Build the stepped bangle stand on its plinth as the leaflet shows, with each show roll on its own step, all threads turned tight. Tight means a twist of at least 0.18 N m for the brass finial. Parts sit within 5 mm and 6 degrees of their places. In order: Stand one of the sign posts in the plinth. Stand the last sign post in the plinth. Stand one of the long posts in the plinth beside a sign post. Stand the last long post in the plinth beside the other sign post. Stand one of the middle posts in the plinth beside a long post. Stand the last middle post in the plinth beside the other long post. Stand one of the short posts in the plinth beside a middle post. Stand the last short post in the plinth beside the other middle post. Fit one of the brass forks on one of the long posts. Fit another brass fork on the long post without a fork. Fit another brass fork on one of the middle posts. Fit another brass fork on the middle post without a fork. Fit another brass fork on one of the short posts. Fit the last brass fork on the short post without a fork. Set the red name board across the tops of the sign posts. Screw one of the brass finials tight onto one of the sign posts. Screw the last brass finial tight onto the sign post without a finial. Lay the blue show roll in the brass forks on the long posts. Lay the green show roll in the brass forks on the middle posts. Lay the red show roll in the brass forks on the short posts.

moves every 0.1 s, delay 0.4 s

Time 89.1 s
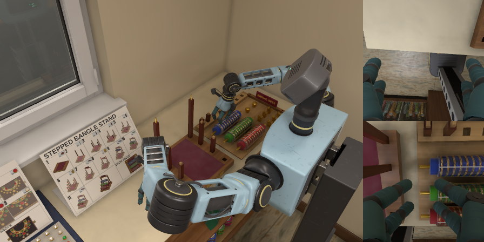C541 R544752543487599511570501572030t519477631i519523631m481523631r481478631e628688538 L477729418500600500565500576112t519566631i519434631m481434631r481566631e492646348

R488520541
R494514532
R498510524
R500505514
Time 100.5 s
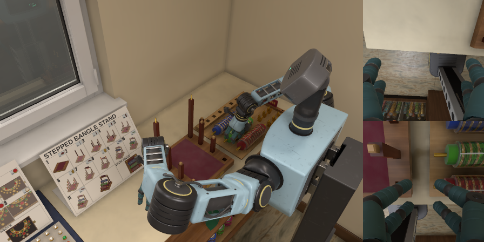C541 R559759518487598512570501572030t519477631i519523631m481522631r481477631e636690536 L477729417500600500565500576112t519566631i519434631m481434631r481566631e492646348

R456506549
R458506547
R460507544
R465508538
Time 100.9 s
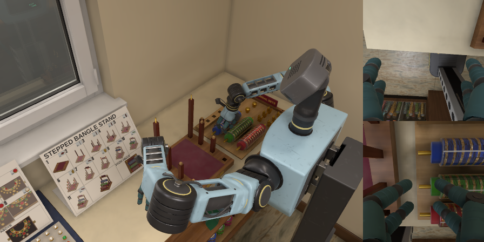C541 R549762537488599511570500572030t519477631i519523631m481522631r481477631e630691538 L476729418500600500565500576112t519566631i519434631m481434631r481566631e492645348

R471509531
R477508522
R484507515
R490505508
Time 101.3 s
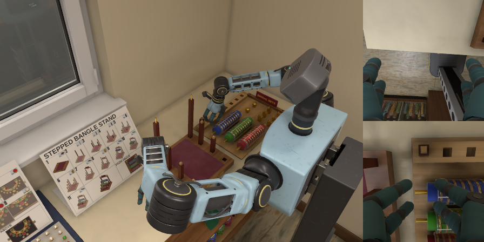C541 R535764554488599511570500572030t519477631i519523631m481522631r481477631e616693538 L476729418500600500565500576112t519566631i519434631m481434631r481566631e492645348

hold
hold
hold
hold
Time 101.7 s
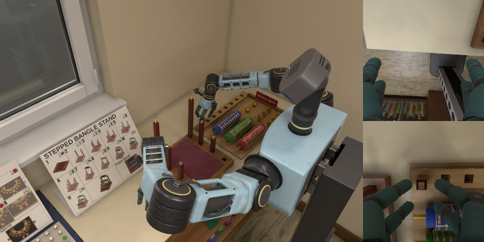C541 R526767564488599511570500572030t519477631i519523631m481522631r481477631e605695536 L476729418500600500565500576112t519566631i519434631m481434631r481566631e492645348

hold
R497508502
R492516505
R490520506
R491518506
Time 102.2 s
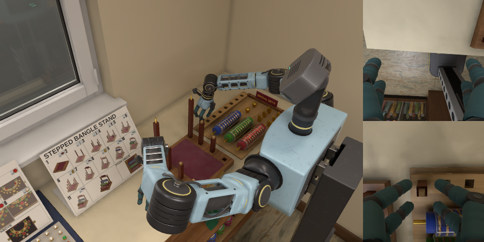C541 R525768565488598512570500572030t519477631i519523631m481522631r481477631e603696535 L476729418500600500565500576112t519566631i519434631m481434631r481566631e492645348

R494511504
hold
hold
hold
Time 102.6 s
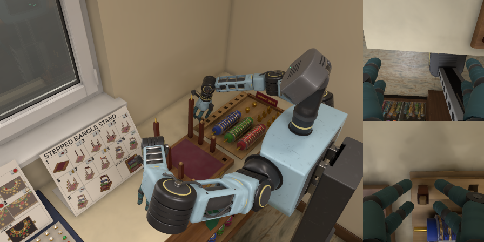C541 R523772566488599512570500572030t519477631i519523631m481522631r481477631e599698533 L476729418500600500565500576112t519566631i519434631m481434631r481566631e492645348

hold
R501500499
hold
hold
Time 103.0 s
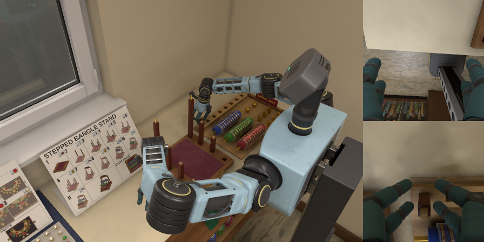C541 R521775567488599512570500572030t519477631i519523631m481522631r481477631e596699532 L476729418500600500565500576112t519566631i519434631m481434631r481566631e492645348

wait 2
Rm500492500r500506501
R501500499m500488496r500512496
Rm500488496r500512496
Rm500488496r500512496
Rm500488495r500512495
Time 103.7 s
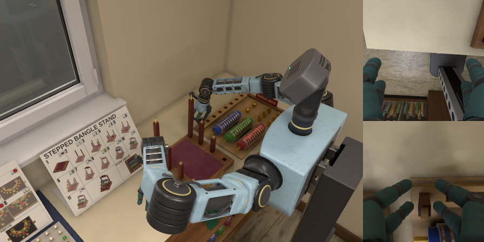C541 R521775567488598512570500572030t519477631i519523631m481522631r481477631e596699532 L476729417500600500565500576112t519566631i519434631m481434631r481566631e492645348

hold
hold
hold
hold
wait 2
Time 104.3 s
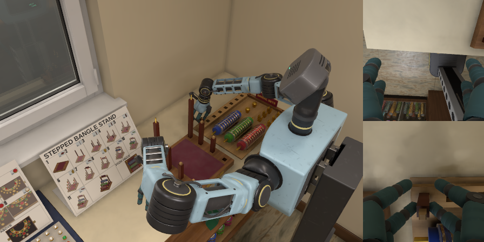C541 R521775567488598512570500572030t519477631i519523631m481514629r481485629e596699532 L476729418500600500565500576112t519566631i519434631m481434631r481566631e492645348

R501498499
hold
hold
R502499500
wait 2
R501499499
R501495499
R501489499
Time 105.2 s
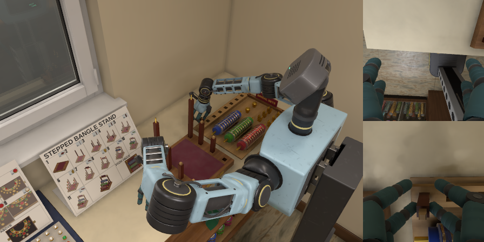C541 R521775567488598512570500572030t519477631i519523631m481514629r481485629e596699532 L476729418500600500565500576112t519566631i519434631m481434631r481566631e492645348

R502481499
R503473498
R507467493
R514464485
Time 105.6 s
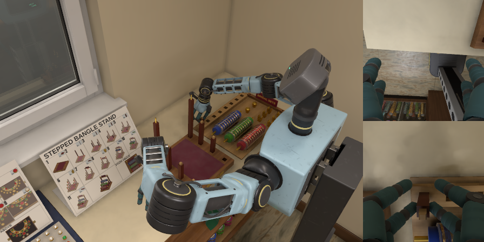C541 R521775567488598512570500572030t519477631i519523631m481514629r481485629e596699532 L476729418500600500565500576112t519566631i519434631m481434631r481566631e492645348

R523467474
R533472464
R540480457
R545488452
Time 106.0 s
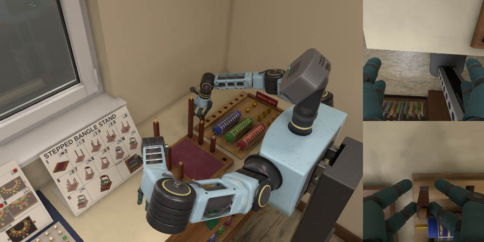C541 R522766566487598513570500572030t519477631i519523631m481514629r481485629e599696534 L476729418500600500565500576112t519566631i519434631m481434631r481566631e492645348

R547496450
R548499449
R548500449
R548500449
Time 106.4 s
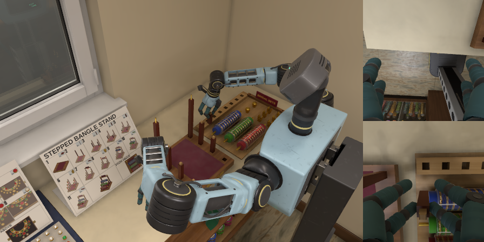C541 R532757554487598513570500572030t519477631i519523631m481514629r481485629e613691538 L476729418500600500565500576112t519566631i519434631m481434631r481566631e492645348

R543503447
R535508444e517498497
R518514445e498505500
R498520450
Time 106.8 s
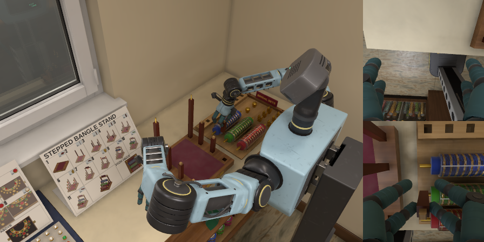C541 R548756537487598513570500572030t519477631i519523631m481514629r481485629e629690538 L476729418500600500565500576112t519566631i519434631m481434631r481566631e492645348

R482522457
R476520464
R478515471
R483510478
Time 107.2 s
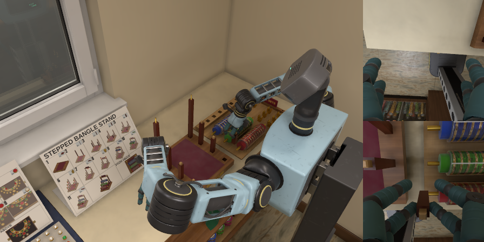C541 R557759519487598513570500572030t519477631i519523631m481514629r481485629e636689537 L477729417500600500565500576112t519566631i519434631m481434631r481566631e492646348

R489506485
hold
hold
hold
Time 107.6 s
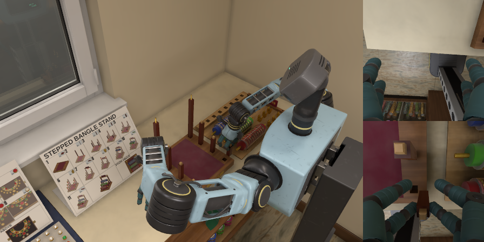C541 R549765508488598512570499572030t519477631i519523631m481514629r481485629e623696537 L476729418500600500565500576112t519566631i519434631m481434631r481566631e492645348

hold
hold
hold
R501500500
hold
